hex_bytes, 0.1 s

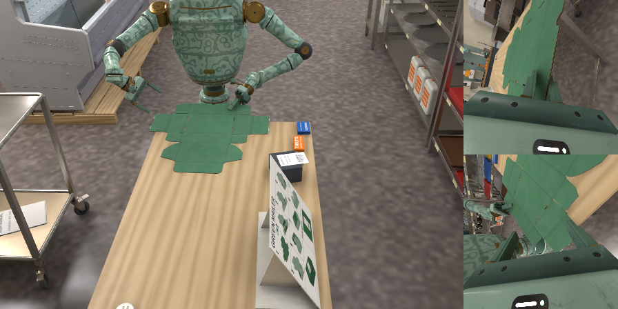R -401 1005 1846, 69 71 15, -51 62 -59, 95. L -53 1154 2000, -61 42 -68, 5 87 49, 17. Base. Camera 1176, -2 58 81, 100 4 0

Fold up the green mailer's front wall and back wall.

80080080080080080021F7FF807804800800800FFF800800800
